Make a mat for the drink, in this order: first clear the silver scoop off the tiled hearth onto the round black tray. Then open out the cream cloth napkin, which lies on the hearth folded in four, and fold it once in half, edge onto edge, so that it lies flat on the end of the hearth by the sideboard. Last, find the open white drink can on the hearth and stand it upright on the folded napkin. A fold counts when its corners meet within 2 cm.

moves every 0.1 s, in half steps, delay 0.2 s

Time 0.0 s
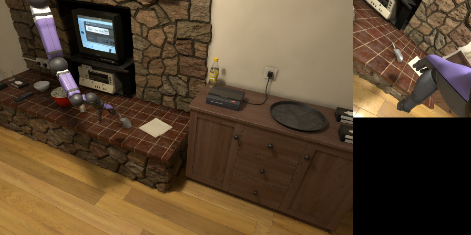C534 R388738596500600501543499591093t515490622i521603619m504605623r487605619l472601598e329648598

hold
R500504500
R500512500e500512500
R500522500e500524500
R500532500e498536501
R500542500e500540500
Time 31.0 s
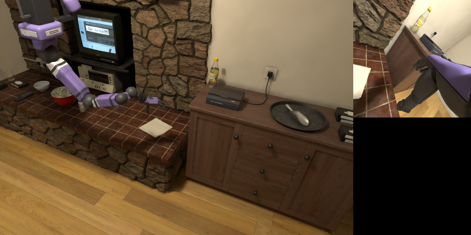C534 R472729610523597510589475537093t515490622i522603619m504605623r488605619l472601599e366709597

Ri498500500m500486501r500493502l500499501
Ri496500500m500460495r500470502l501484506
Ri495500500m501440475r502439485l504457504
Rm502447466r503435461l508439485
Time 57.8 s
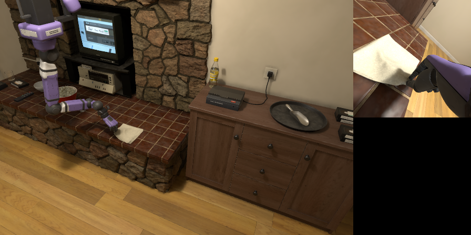C534 R388796632498600501591502458000t516542624i517556621m506537581r492528568l484530558e297729606

R494538495m501499496r500500497
R496520498m501499496r500500497
Rm500499496
hold
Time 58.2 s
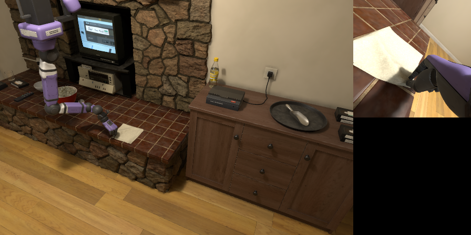C534 R387805630498600501591502458000t516542624i517556621m507537579r492528565l484531557e296729605

Rm500499497
Rt507544469i509460476
R502498499t504527484i505476489m500499503r499500503l501499504
R502496499t500498496i500501500m500500504r499501506l500501507
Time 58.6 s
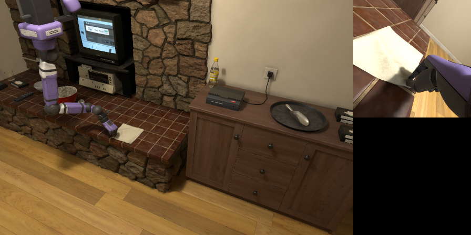C534 R387805630498600501591502458000t516542624i517556621m506536576r492528565l483531556e296729605

R500494500t499483498i498514502m500500509r499503512l499501513
Rt499482498i498517502m500501506
R500498500t499483500i498516502m500500505
Rt500493500i500505500m500500502r500501502
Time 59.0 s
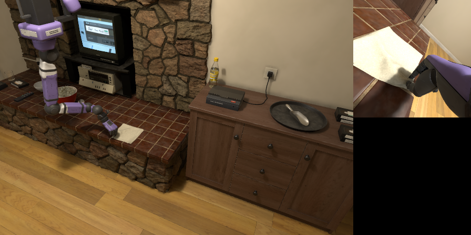C534 R387804630498600501591502458000t515535622i516562622m506536582r491530574l483531565e296729605

Rt500499500l500501502
Ri500498500m500500502
hold
Rt501501500
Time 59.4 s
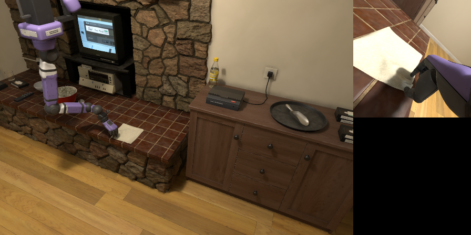C534 R387804630498600501591502458015t515524622i515571623m506536585r491532578l482532570e296729605

hold
hold
R497496502t500501500
R494494502
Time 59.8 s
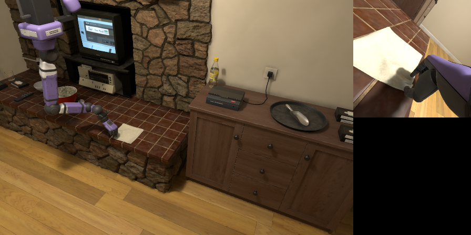C534 R387804630498600501591502458014t515525622i515570623m506536587r491532578l482532570e296729605

R494496502
hold
hold
hold
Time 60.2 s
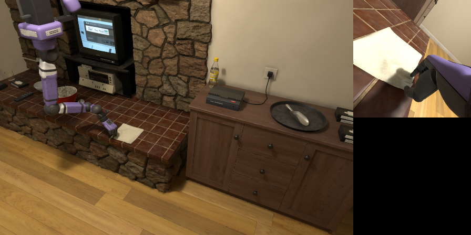C534 R386803631498600501591502458013t515525622i515570623m506536587r491532578l482532570e296729605

Rt500504500i501492499
hold
hold
Rt500503500i500499500
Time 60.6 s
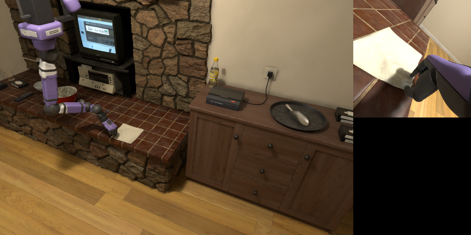C534 R386803631498600501591502458010t515527622i515567623m506536587r491532578l482532570e296729605

Rt500503500
Rt500503500
Rt499504500i500497499
Rt500504500i501496499
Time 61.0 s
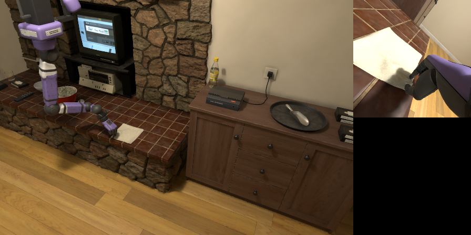C534 R386803631498600501591502458005t515531622i516564622m506536587r491532578l482532570e296729605

Rt499504500i500498499
Rt500504501i500503501
Rt500503500i499505501
Rt500504500
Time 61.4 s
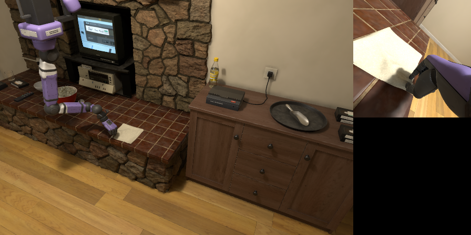C534 R386803631498600501591502458000t515535622i516561621m506536587r491532578l482532570e296729605

Rt500505500i500499500
Ri501496499
Rt500504500i501495499
Rt500505499
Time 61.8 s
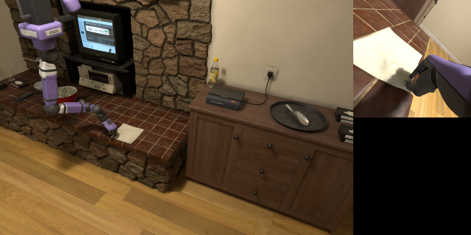C534 R386803631498600501591502458000t515539622i515564622m506537587r491532578l482532570e296729605

Rt500506499i499503500
Ri499504501
hold
Rt500506499i500502501
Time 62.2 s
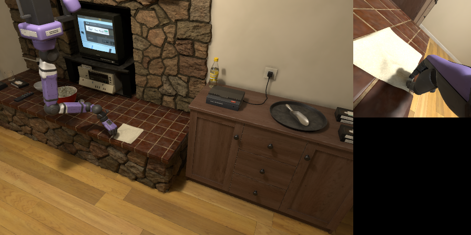C534 R386803631498600501591502458000t516541623i516562622m506537587r491532578l482532570e296729605

Rt499506499i500498500
Ri500496499
Rt499507498i500495499
Rt499507498
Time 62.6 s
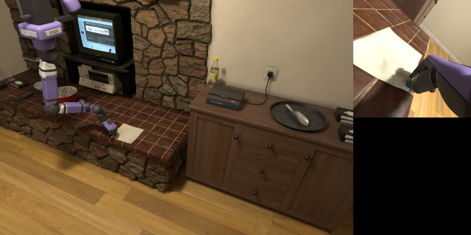C534 R386803631498600501591502458000t516541623i516564622m506538587r491532578l482532570e296729605

Ri500502500
Rt499502499
hold
Ri499504501
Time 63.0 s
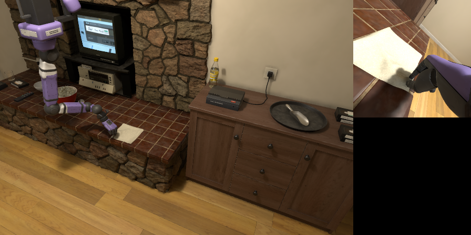C534 R386803631498600501591502458000t516542623i516561622m506538588r491532578l482532570e296729605

hold
Rt501519491i501491498m500498498r500499498l500500499
Rt499506498i500499500m500499500r500499499l500500501
Rt499506499i500498500
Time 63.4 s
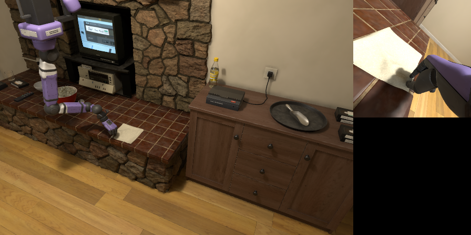C534 R386803631498600501591502458000t516541623i515566623m506538587r491532578l482532570e296729605

Rt498502500i499502500
Ri500498500
Rt499505499i501496499
Ri501495499
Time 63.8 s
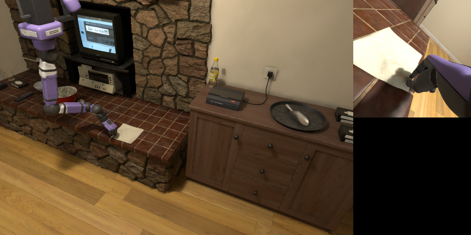C534 R386803631498600501591502458000t516543623i516563622m506538587r491531578l482532570e296729605

hold
Ri499504501
hold
Ri500499500
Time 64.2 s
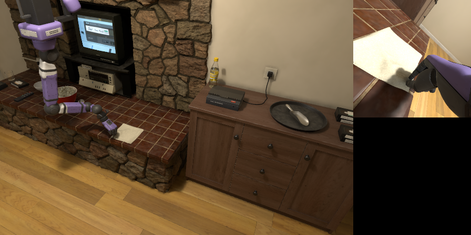C534 R386803631498600501591502458000t516542624i517558621m506538588r491531578l482532570e296729605

Rt499503498
Rm500498499
Ri501496499
Rt499502499i501495499
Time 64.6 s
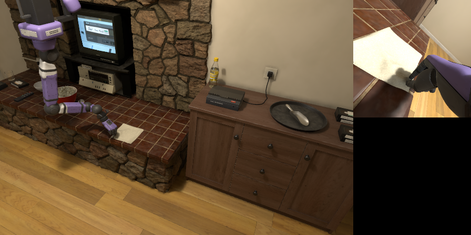C534 R386803631498600501591502458000t517542624i516559622m506538588r491531578l482532570e296729605

Rt498502499
Ri500498500
Ri500496499
R502488503t499503499i501496499
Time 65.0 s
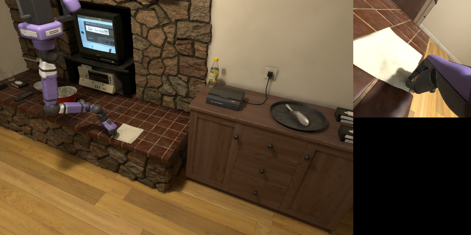C534 R386803631498600501591502458000t516541623i517556621m506537587r491531578l482532570e296729605

R506468505
R509454509i501496499
R506452508i500496499
R504464505i500496499
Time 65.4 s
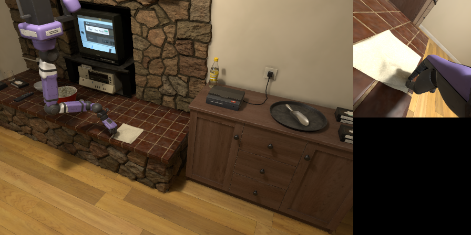C534 R387799631498600501591502458000t516540624i517555621m506537587r491531578l482532570e296729605

R501484502i500496499
Rt501518492i503486495m500499498r500500498l501500499
Rt504533481i506472485m500498496r500499496l501499497
Rt507545467i509460472l502499496
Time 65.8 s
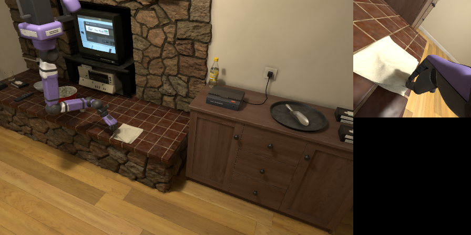C534 R387793632498600501591502458000t516539624i517554621m506537587r491531578l482532570e298729605

Rt506545468m501498496r500499496l502499496
Rm501498496r500499496l502500496
Rm501498496r500499496l501499496
Rm500498496r500499496l501499496
